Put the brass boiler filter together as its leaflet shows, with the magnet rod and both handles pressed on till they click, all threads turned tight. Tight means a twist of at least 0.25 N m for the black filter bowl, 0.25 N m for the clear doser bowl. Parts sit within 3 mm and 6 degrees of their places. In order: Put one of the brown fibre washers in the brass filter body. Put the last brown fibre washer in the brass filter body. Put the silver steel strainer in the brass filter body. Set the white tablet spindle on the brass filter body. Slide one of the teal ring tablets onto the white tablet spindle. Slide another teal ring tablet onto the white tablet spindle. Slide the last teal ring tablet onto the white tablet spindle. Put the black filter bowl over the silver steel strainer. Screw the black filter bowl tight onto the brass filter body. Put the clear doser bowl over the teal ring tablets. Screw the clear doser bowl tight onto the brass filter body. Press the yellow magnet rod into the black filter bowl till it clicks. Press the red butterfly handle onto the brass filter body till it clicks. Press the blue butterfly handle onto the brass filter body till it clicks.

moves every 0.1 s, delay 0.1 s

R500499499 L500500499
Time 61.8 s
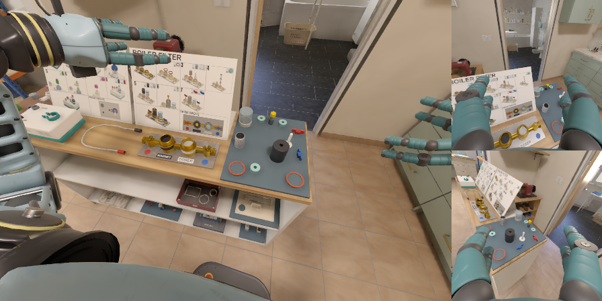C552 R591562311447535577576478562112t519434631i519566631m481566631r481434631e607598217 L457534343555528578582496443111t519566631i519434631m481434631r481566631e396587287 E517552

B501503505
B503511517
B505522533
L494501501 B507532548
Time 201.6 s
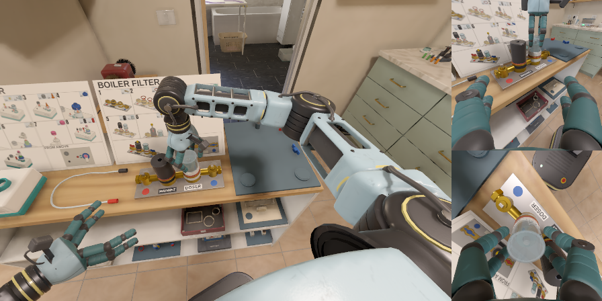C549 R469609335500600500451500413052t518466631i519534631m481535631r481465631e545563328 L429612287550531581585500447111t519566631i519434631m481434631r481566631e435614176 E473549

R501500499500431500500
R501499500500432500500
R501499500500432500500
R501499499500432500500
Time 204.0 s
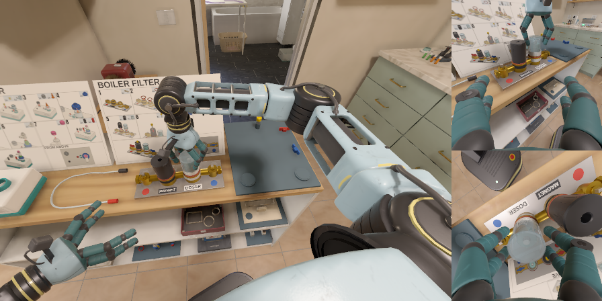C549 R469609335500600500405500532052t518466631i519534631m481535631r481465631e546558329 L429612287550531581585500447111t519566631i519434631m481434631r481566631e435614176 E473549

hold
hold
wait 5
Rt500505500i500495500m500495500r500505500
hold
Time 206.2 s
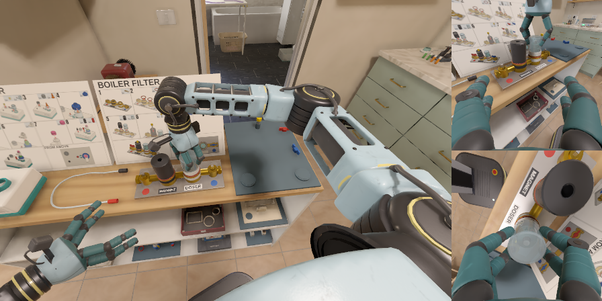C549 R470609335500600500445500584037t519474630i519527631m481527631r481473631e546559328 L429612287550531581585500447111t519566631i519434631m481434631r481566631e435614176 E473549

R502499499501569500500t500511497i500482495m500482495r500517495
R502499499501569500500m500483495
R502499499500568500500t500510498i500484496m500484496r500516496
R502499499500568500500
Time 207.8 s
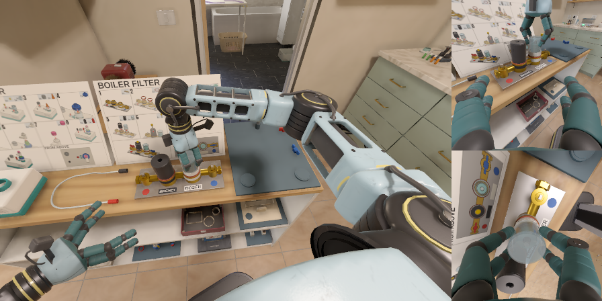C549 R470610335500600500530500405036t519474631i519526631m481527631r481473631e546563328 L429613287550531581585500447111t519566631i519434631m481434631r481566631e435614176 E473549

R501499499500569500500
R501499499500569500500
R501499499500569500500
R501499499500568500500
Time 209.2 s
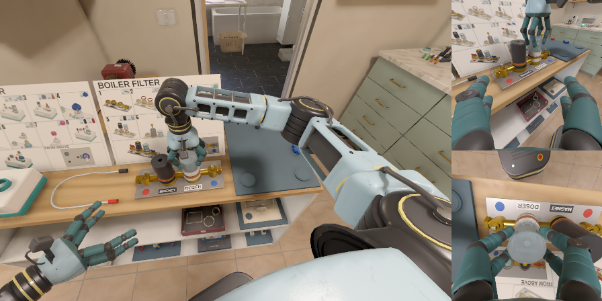C549 R470610335500600499402500478039t519473631i519528631m481529631r481472631e545566327 L429613287550531581585500447111t519566631i519434631m481434631r481566631e435614176 E473549

Rt500496500i500504500m500504500r500496500
R501499499501488500500t500493500i500506500m500506500r500494500
R501500499501466500500t500494500i500506500m500506500r500494500
R501500500500445500500i500504500m500503500r500496500
R500500500500435500500i500501500
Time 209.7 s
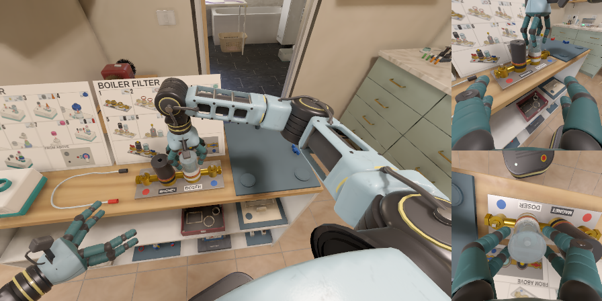C549 R470610335500600500407500464050t519467631i519533631m481534631r481467631e545565328 L429613287550531581585500447111t519566631i519434631m481434631r481566631e435614176 E473549

R500500500500432500500
R501500499500432500500
R501499499500431500500
R501499499500431500500
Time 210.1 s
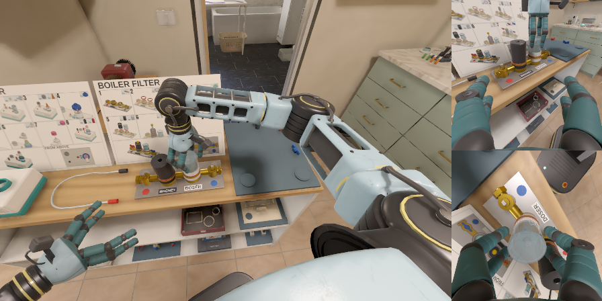C549 R470610335500600500470500405052t519466631i519534631m481535631r481466631e545564328 L429613287550531581585500447111t519566631i519434631m481434631r481566631e435614176 E473549

R501499499500431500500
R501500499500432500500
R501499499500432500500
R501499499500432501500
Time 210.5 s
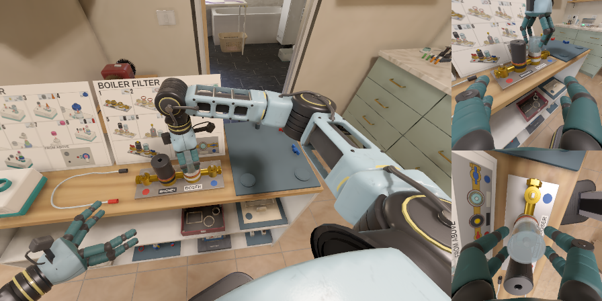C549 R470610335500600500541500409052t519466631i519534631m481535631r481466631e545563328 L429613287550531581585500447111t519566631i519434631m481434631r481566631e435614176 E473549

R501499499500431501500
R501500499500431500500
R500500500500432500500
R500499500500432500500
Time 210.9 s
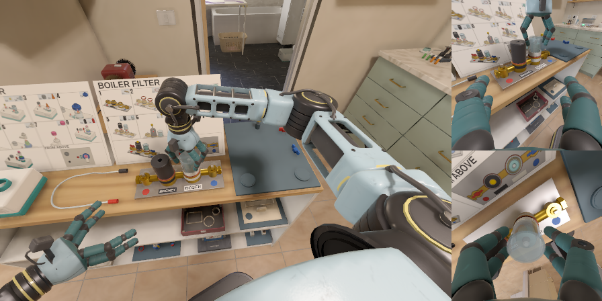C549 R470610335500600500595500469052t519466631i519534631m481535631r481466631e546562328 L429613287550531581585500447111t519566631i519434631m481434631r481566631e435614176 E473549

R500499499500432501500
R501499499500431501500
R501500499500431501500
R501499500500431500500
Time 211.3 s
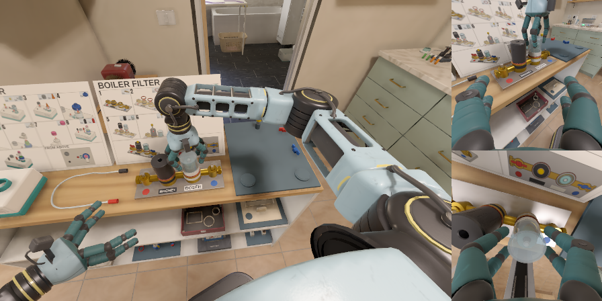C549 R470610335500600500582500558052t519466631i519534631m481535631r481466631e546560328 L429613287550531581585500447111t519566631i519434631m481434631r481566631e435614176 E473549

R501499499500432500500
R501499499500432500500
R501500499500432501500
R501500499500431501500
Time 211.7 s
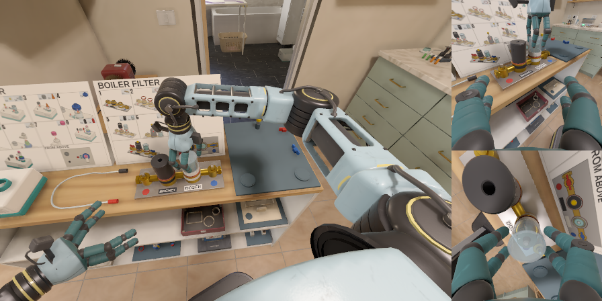C549 R470610335500600500523500597052t519466631i519534631m481535631r481466631e546560328 L429613287550531581585500447111t519566631i519434631m481434631r481566631e435614176 E473549

R501500500500431500500
R501499500500431500500
R501499500500432500500
R500499499500432500500
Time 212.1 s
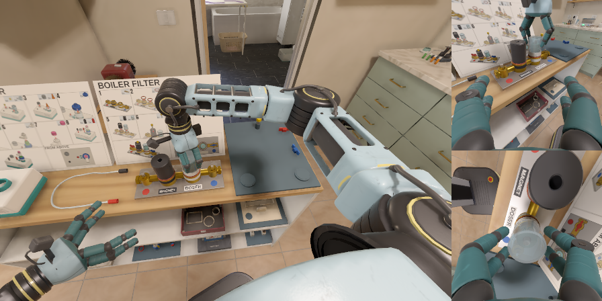C549 R470610335500600500435500576052t519466631i519534631m481535631r481466631e546559328 L429613287550531581585500447111t519566631i519434631m481434631r481566631e435614176 E473549

R501499499500444500500
R501500499500466500500
R501500499
hold
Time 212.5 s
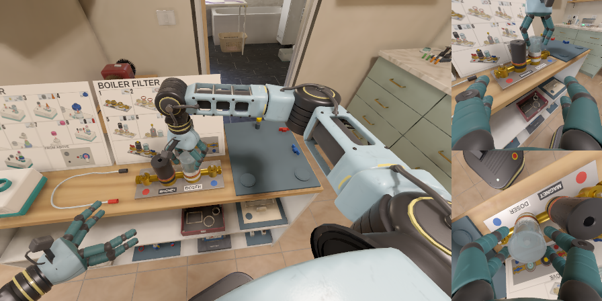C549 R470610335500600500404500529052t519466631i519534631m481535631r481466631e546558329 L429613287550531581585500447111t519566631i519434631m481434631r481566631e435614176 E473549

hold
hold
Rt500505500i500495500m500495500r500505500
hold
Rt500505500i500495500m500495500r500505500
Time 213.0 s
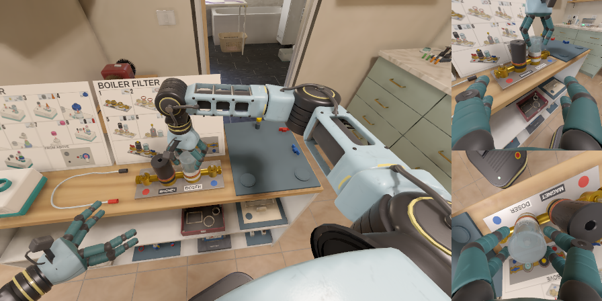C549 R470610335500600500403500526048t519468631i519532631m481533631r481467631e546558328 L429613287550531581585500447111t519566631i519434631m481434631r481566631e435614176 E473549

Rt500504500i500495500m500495500r500505500
Rt500504500i500494499m500494499r500506499
Rt500508498i500486497m500486497r500514497
Rt500514496i500477493m500477493r500522493
Rt500515495i500476492m500476492r500523492
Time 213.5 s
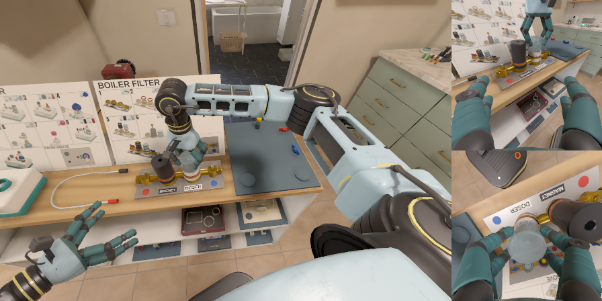C549 R470610335500600500403500526037t519474630i519527631m481527631r481473631e546558328 L429613287550531581585500447111t519566631i519434631m481434631r481566631e435614176 E473549

R501499499500512500500t500513496i500478493m500477493r500522493
R501499499500534500500t500512497i500479493m500479493r500520494
R501499499500554500500t499511497m500480494
R501499499500565500500i500480494r500519494e501499500
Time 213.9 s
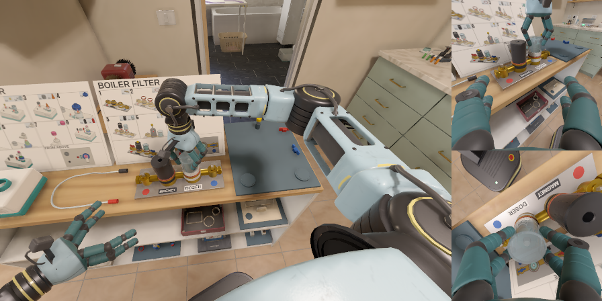C549 R470610335500600500412500547036t519474630i519527631m481527631r481474630e546559328 L429613287550531581585500447111t519566631i519434631m481434631r481566631e435614176 E473549

R501499499500568500500
R501499500500569500500
R501499500500569500500
R501499499500568500500
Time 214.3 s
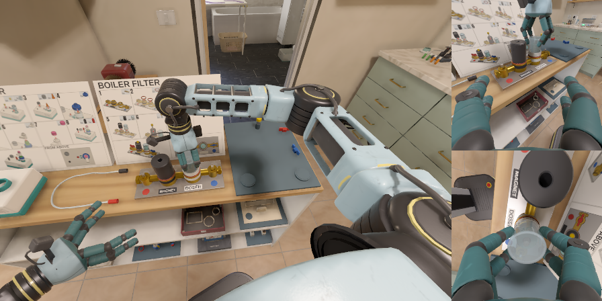C549 R470610335500600500474500597037t519474630i519527631m481527631r481474630e546559328 L429613287550531581585500447111t519566631i519434631m481434631r481566631e435614176 E473549

R501499499500568500500
R501499499500568500500
R502499499500569500500
R502499499500569500500
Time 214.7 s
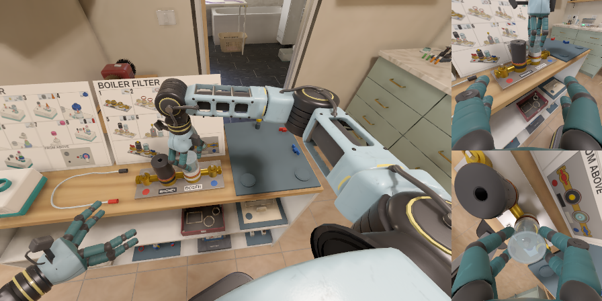C549 R470610335500600500562500579037t519474630i519527631m481527631r481474630e546560328 L429613287550531581585500447111t519566631i519434631m481434631r481566631e435614176 E473549

R502499499500569500500
R502499499500569500500
R501499499500569500500
R501499499500568500500
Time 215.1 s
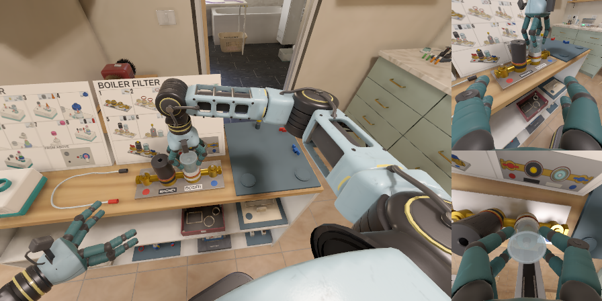C549 R470610335500600500600500507037t519474630i519527631m481527631r481474630e546561328 L429613286550531581585500447111t519566631i519434631m481434631r481566631e436614176 E473549

R501499499500568500500
R501499499500568500500
R501499499500569500500
R501499499500569500500
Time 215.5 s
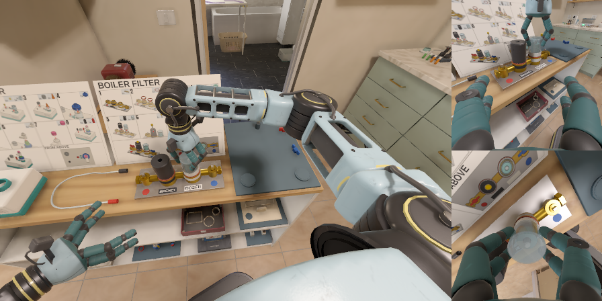C549 R470610335500600500573500432037t519474630i519527631m481527631r481474630e546562328 L429613287550531581585500447111t519566631i519434631m481434631r481566631e435614176 E473549

R501499499500569500500
R501499499500568500500
R501499499500568500500
R501499499500569500500
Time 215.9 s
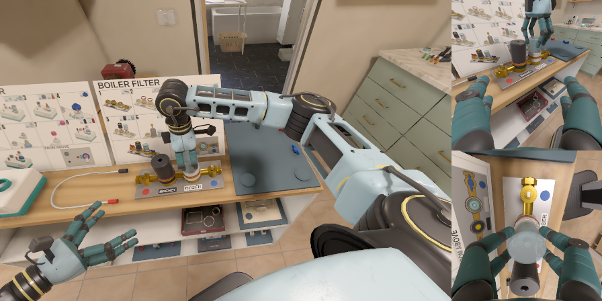C549 R470610335500600500509500400037t519474630i519527631m481527631r481474630e546563328 L429613287550531581585500447111t519566631i519434631m481434631r481566631e435614176 E473549

R501499499500569500500e499500500
R501499499500569500500
R501499499500568500500
R501499499500569500500
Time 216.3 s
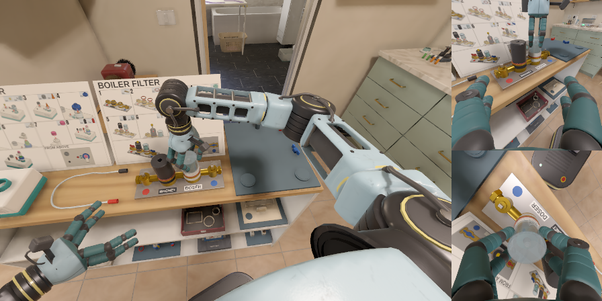C549 R470610335500600500433500426036t519474630i519527631m481527631r481474630e546564328 L429613287550531581585500447111t519566631i519434631m481434631r481566631e435614176 E473549

R501499499500556500500
R501499499500534500500
R501499499500514500500
hold
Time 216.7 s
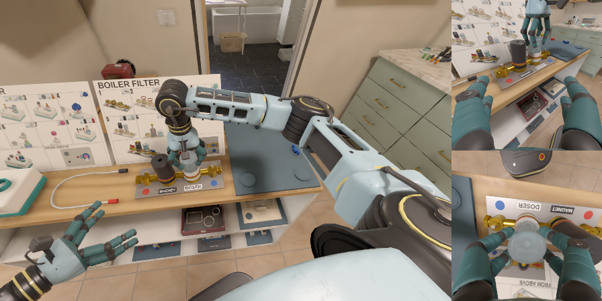C549 R470610335500600500403500476037t519474630i519527631m481527631r481474630e545565328 L429613287550531581585500447111t519566631i519434631m481434631r481566631e435614176 E473549

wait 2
R501498499t500505499i500490498m500490498r500509498
Rt500499500i500499500m500501500r500501500
Rt500498500i500502500m500502500r500498500
R501499499500497500500t500496500i500504500m500504500r500496500
R501499499500479500500t500494500i500506500m500505500r500494500
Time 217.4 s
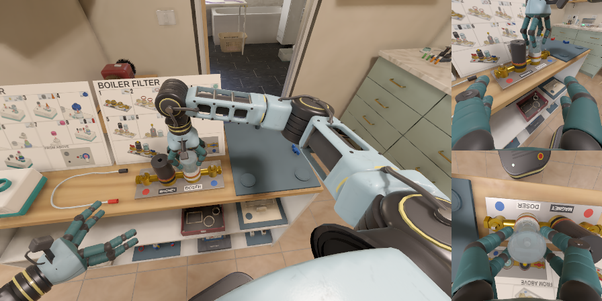C549 R470610335500600500403500477042t519471630i519529631m481530631r481471631e545565328 L429613287550531581585500447111t519566631i519434631m481434631r481566631e435614176 E473549

R501500499500458500500i500506500m500505500r500494500
R501500500500443500500t500497501i500504500m500503500r500496500
R500500500500438500500
R500499500500437500500
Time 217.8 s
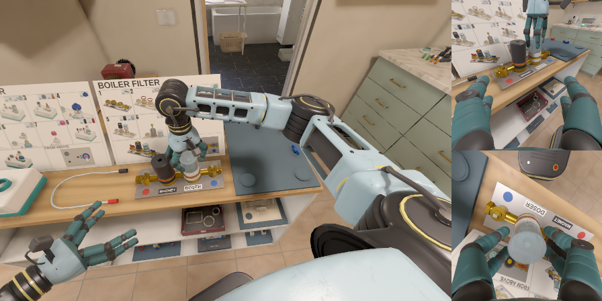C549 R470610335500600500425500434052t519466631i519534631m481534631r481466631e545565328 L429613287550531581585500447111t519566631i519434631m481434631r481566631e435614176 E473549

R500499499500437500500
R501499499500436500500
R501499499500436500500
R501499499500436500500
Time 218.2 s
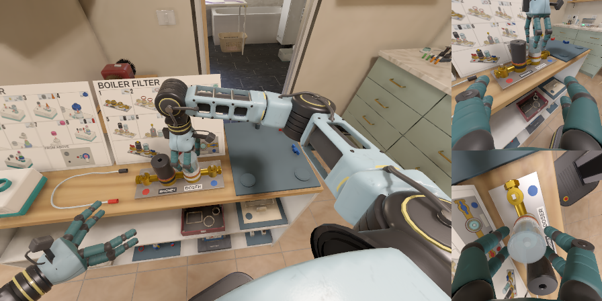C549 R470610335500600500491500400052t519466631i519535631m481534631r481465631e545563328 L429613287550531581585500447111t519566631i519434631m481434631r481566631e435614176 E473549

R501499499500437500500
R501500499500437501500
R501500499500436501500
R501500499500436501500
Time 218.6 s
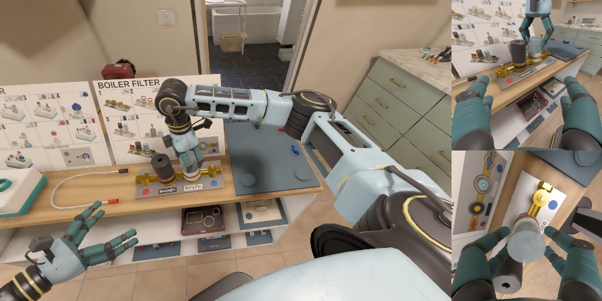C549 R470610335500600500563500422052t519466631i519535631m481534631r481465631e545562328 L429613287550531581585500447111t519566631i519434631m481434631r481566631e435614176 E473549

R501499499501436500500
R501499499501437500500
R501499499500437500500
R501499500500437500500
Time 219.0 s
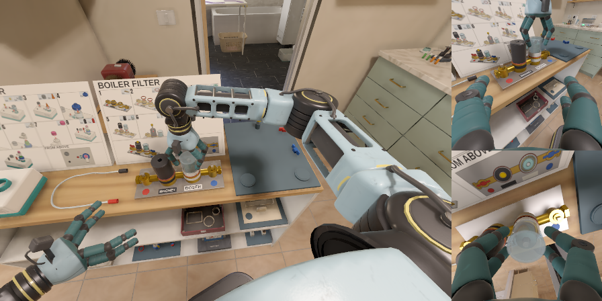C549 R470610335500600500599500488052t519466631i519535631m481534631r481465631e546561328 L429613287550531581585500447111t519566631i519434631m481434631r481566631e435614176 E473549

R501499500500436500500
R501499500500436500500
R500500499500436500500
R500500499500436501500
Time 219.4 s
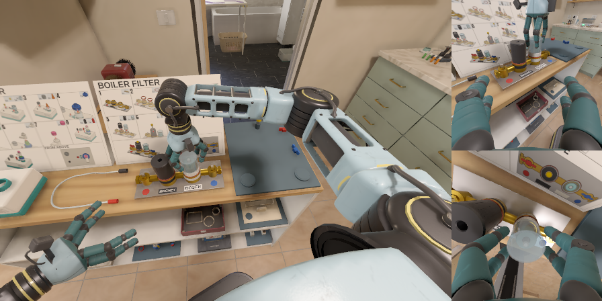C549 R470610335500600500573500568052t519466631i519535631m481534631r481465631e546560328 L429613287550531581585500447111t519566631i519434631m481434631r481566631e435614176 E473549

R500500499500436501500
R501499499500437500500
R501499499500437500500
R501499499500437500500
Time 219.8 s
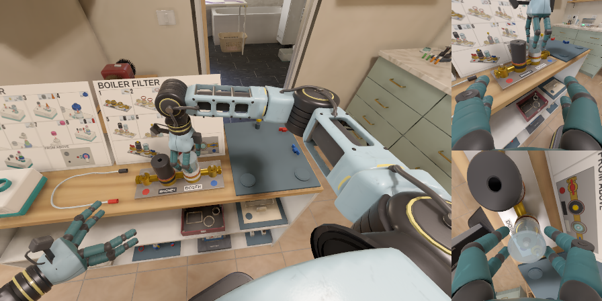C549 R470610335500600500515500599052t519466631i519535631m481534631r481465631e546559328 L429613287550531581585500447111t519566631i519434631m481434631r481566631e435614176 E473549

R501500500500440500500
R501500500500458500500
R501499500500478500500
hold
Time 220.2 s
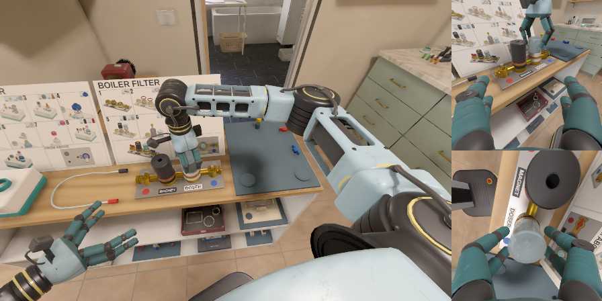C549 R470610335500600500454500589052t519466631i519535631m481534631r481465631e546559328 L429613287550531581585500447111t519566631i519434631m481434631r481566631e435614176 E473549

R501499499
hold
Rt500505500i500495500m500495500r500505500
hold
Rt500505500i500495500m500495500
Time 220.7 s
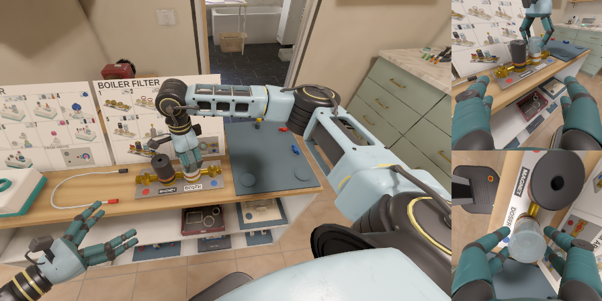C549 R470610335500600500451500587046t519470631i519532631m481531631r481468631e546559328 L429613287550531581585500447111t519566631i519434631m481434631r481566631e435614176 E473549

Rt500504500i500495500m500495500r500505500
Rt500504499i500495499m500495499r500505499
Rt500509498i500486497m500486497r500514497
Rt500515496i500477493m500477493r500522494
Rt500516495i500476492m500476492r500522493
R501499499500503500500t500513496i500480494m500481494r500517495
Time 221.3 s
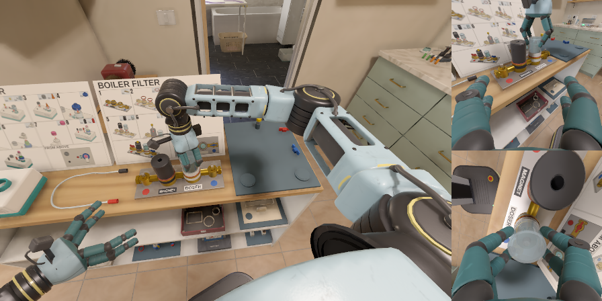C549 R470610335500600500451500587038t519473631i519528631m481527631r481474630e546559328 L429613287550531581585500447111t519566631i519434631m481434631r481566631e435614176 E473549

R501499499500522500500t499509498i500486496m500486496r500512497
R500499499500543500500t499508498i500486497m500487497
R500499499500559500500
R501499499500564500500t500511497i500483495m500484495r500515496
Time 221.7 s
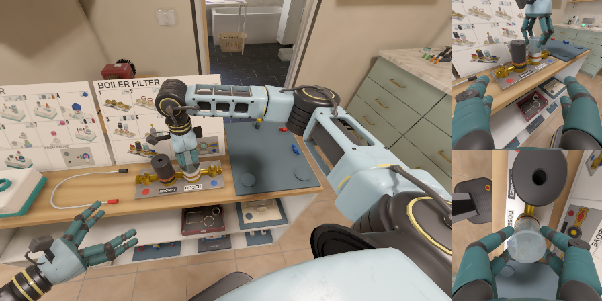C549 R470610335500600500489500599039t519473630i519528631m481527631r481473630e546559328 L429613287550531581585500447111t519566631i519434631m481434631r481566631e435614176 E473549

R501499499500566500500t500513497i500480494m500480494r500518495
R501499499500566500500t500515496i500477493m500478493r500521494
R501499499500566500500
R501499499501566500500t499514496i500478493
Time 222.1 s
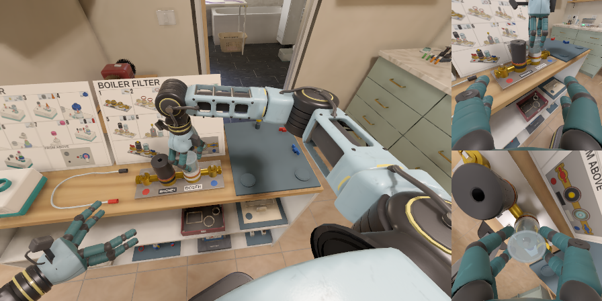C549 R470610335500600500556500583038t519473630i519527631m481526630r481474630e546560328 L429613287550531581585500447111t519566631i519434631m481434631r481566631e435614176 E473549

R501499500501566500500t499513496i500479494m500481494r500519494e500499500
R501499500501564500500i500480494r500518494
R501499500500558500500t499512497i500481495m500482495r500517495
R501499500500550500500
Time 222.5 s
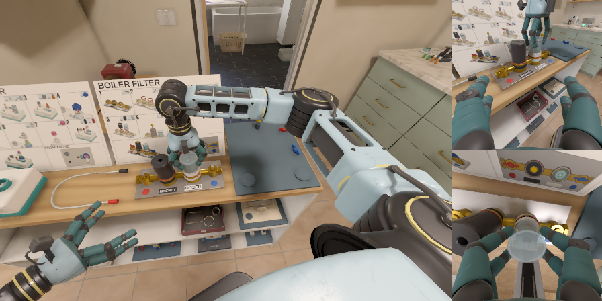C549 R470611335500600500598500520038t519473630i519527631m481526631r481474631e546560328 L429613287550531581585500447111t519566631i519434631m481434631r481566631e435614176 E473549

R501499500500539500500r500518495
R501499499500530500500
R501499499500518500500
R501499499500510500500t500512497i500483495m500482495r500516495
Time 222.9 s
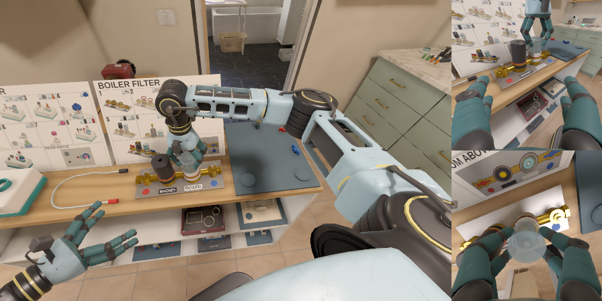C549 R470611335500600500597500474037t518473630i519526631m481527631r481474631e546561328 L429613287550531581585500447111t519566631i519434631m481434631r481566631e435614176 E473549

Rt500511497i500484495m500483495r500515495
Ri500485496r500514496
Rm500484496
Rt500508498i500489497m500488497r500510497
Rt500503499i500496499m500496499r500503499
R501498499t500499500i500501500m500501500r500499500
Rt500497500i500503500m500503500r500497500
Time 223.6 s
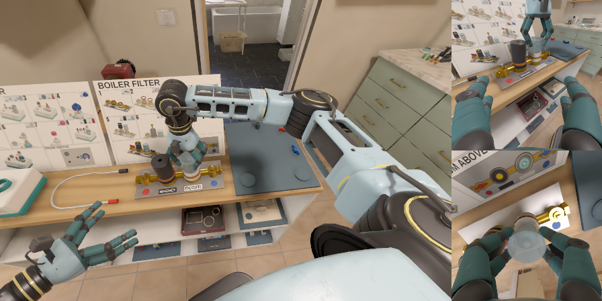C549 R470611335500600500596500472039t518472630i519527631m481527631r481473630e546561328 L429613287550531581585500447111t519566631i519434631m481434631r481566631e435614176 E473549

R501495500t500496500i500505500m500505500r500496500
R502486500501501500500t500492500i500509500m500509500r500491500
R504475502502499500500m500507500r500491500
R515471513505496501500t500496500i500505500r500495500
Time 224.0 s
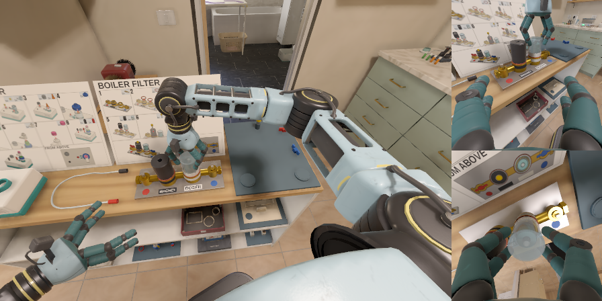C549 R470609335500600500596500471049t518467630i519532631m481532631r481469631e546560328 L429613287550531581585500447111t519566631i519434631m481434631r481566631e435614176 E473549

R529474526508494501500
R543483537510492501500
R550490542510492500500
R554496543509493499500
